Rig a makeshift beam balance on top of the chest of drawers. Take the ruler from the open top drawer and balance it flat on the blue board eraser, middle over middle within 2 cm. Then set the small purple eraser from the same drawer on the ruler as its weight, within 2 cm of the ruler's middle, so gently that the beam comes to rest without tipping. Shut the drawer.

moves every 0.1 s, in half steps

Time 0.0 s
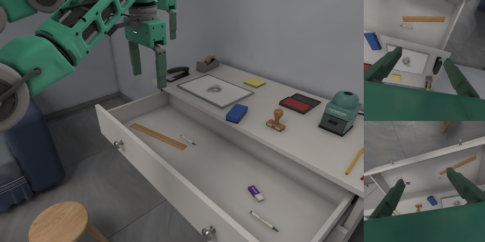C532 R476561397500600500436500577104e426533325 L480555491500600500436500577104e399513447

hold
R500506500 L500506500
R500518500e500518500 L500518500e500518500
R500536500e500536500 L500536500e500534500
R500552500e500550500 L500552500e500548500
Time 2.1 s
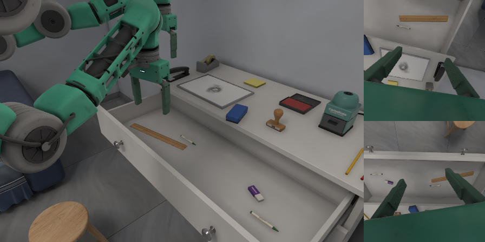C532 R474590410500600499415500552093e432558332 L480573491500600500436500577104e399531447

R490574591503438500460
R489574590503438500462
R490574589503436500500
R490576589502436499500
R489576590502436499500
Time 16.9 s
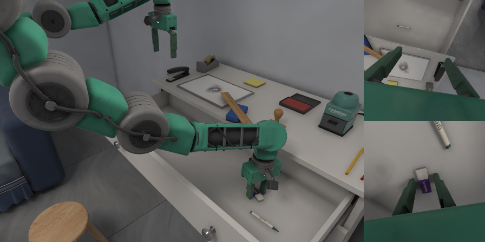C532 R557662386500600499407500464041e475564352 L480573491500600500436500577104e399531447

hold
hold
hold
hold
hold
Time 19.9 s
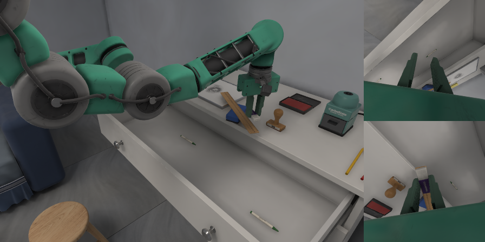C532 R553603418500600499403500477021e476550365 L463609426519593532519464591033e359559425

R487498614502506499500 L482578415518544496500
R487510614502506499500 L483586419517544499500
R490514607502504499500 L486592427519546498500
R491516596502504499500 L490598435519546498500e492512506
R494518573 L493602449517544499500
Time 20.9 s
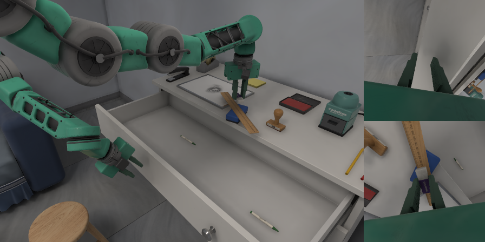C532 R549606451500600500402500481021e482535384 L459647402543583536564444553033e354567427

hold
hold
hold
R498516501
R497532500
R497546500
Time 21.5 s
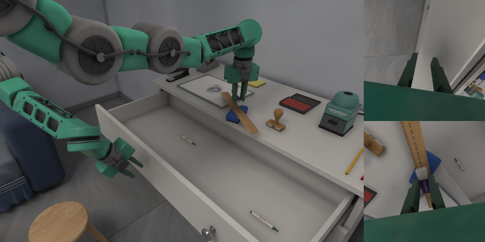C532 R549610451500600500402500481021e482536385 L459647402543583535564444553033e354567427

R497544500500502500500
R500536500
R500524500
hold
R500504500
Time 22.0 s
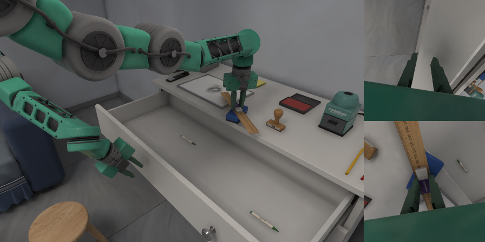C532 R549617451500600500402500482021e483536385 L459647402543583535564444553033e354567427

hold
hold
hold
R500500500500500500511
hold
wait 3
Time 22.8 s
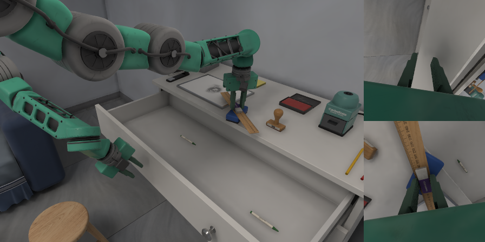C532 R549617451500600500402500482030e483537385 L459647402543583535564444553033e354567427

hold
hold
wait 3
R495482496 L514500512
R488464491 L528500523
R470448475 L536500530502500499500
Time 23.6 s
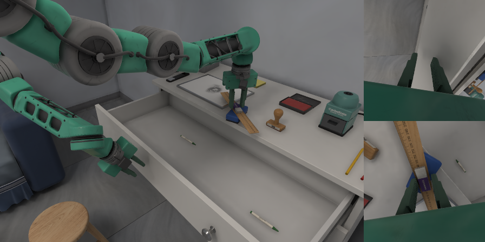C532 R548614451500600500402500482032e481539384 L461647404543583536564444553033e355567426

R452444458e452562454 L534500527
R435438446e445566449 L531502527
R435434446e446546451 L539502533e511502494
R450436458 L548500542503500498500
R465452471 L549500543
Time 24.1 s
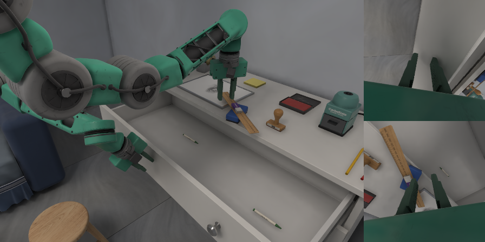C532 R534599439501600501402501482032e469551372 L469647410544583536564444553031e359568425

R481474485 L546500540
R494488495 L545500538
L545500538502498496500
L546500540
L544500540
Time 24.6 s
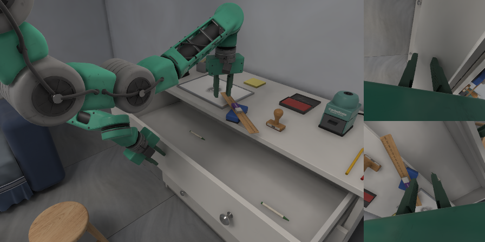C532 R531596437500600500402500482032e467552370 L478647418545582537563442552031e364569423

L544498540502500499500
L542498538
L544498540
L545498538503498498500
L546498540
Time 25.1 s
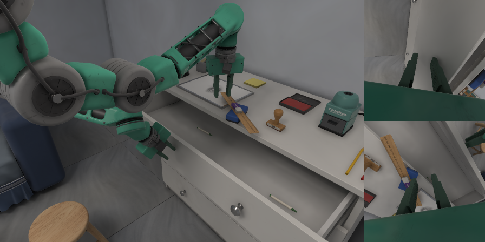C532 R531596437500600500402500482032e467551370 L487647425545581537563442552031e371569422

L546498540
L544498540
L544498540502500496500
L544498540
L544498540
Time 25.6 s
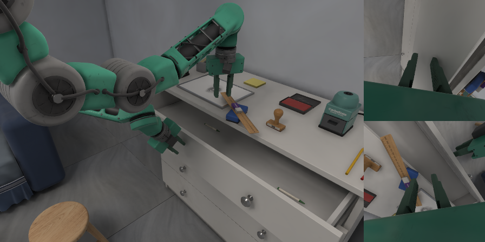C532 R531596437500600500402500482032e467551370 L496647433546580537562441551031e378568422

L545498541
L545498541503498498500
L544498540
L544498540
L544498540
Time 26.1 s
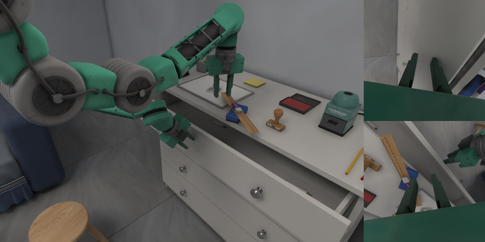C532 R531596437500600500402500482032e467551370 L505647440546580538562440551031e387566423

L544498540503500498500
L544498540
L544498540
L544496540
L544496540
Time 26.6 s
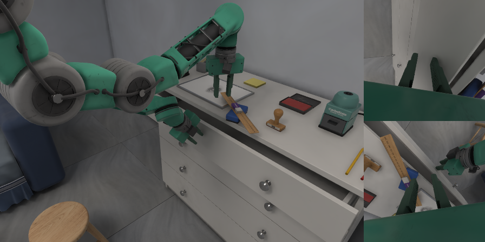C532 R531596437500600500402500482032e467551370 L514647448547579539561439550031e397564425

L544496540
L544496540
L544496540
L541496536
L536496533
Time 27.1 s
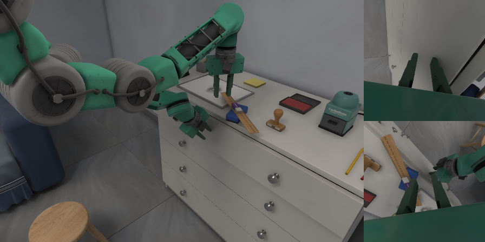C532 R531596437500600500402500482032e467551370 L523648455547579539561439550031e408558427

L528496526
L522496521
L517496515
L510498510
L509500508
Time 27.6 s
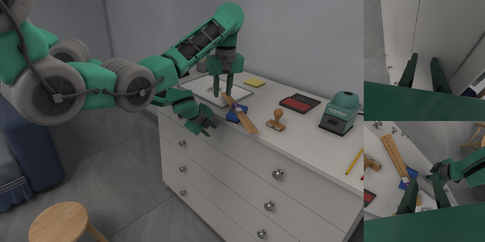C532 R531596437500600500402500482032e467551370 L527647459547579539561439550031e413555429

hold
hold
hold
hold
hold
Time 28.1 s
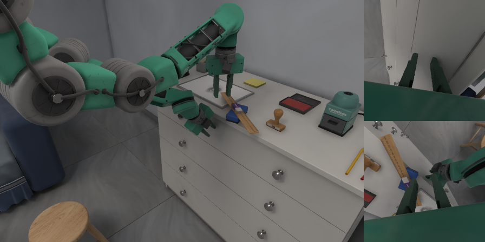C532 R531596437500600500402500482032e467551370 L527647459547579539561438550030e413555429

R506496505
hold
R508496504
hold
hold
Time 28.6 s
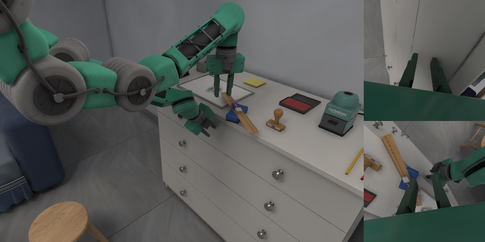C532 R531596437500600500402500482032e468551371 L527647459547579539561438550030e413555429

hold
L495496496
L478490482
L454484460
L430484443
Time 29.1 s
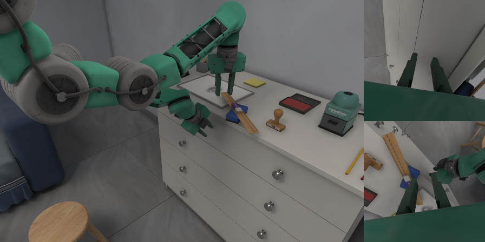C532 R532595438500600500402500482032e468551371 L522645455547579539561438550033e406559427

L422484436
L428480440
L442482451
L457488465
L478494482
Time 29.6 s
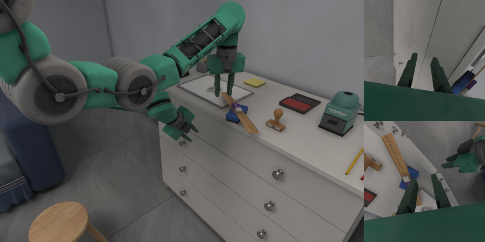C532 R532595437500600500402500482032e468551371 L508641443547579539561439550033e387566424

hold
hold
hold
hold
hold
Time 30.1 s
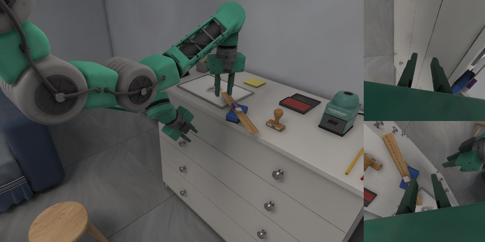C532 R532595437500600500402500482032e468551371 L507641442547579539561439550033e386566423

hold
hold
hold
hold
hold
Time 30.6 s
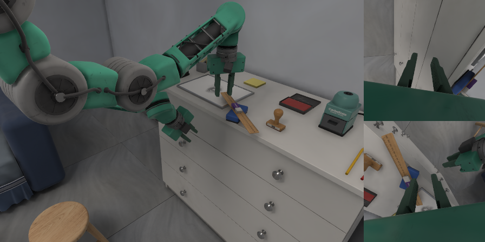C532 R532595437500600500402500482032e468551371 L507641442547579539561439550033e386566423

done
